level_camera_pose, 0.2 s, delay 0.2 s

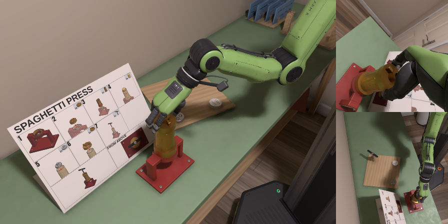R -12 569 571, -19 96 22, -75 1 -67, 61, tips 15 11 125, 23 90 128, 6 85 125, -10 40 63. Base. Camera 796, 0 68 73, 100 1 0
R497642393481596522425501433061t500500500i500500500m500500500r500500500 B500500500

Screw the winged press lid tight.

R496642392488598517418500443046t502530494i500494501m500481496r500501495
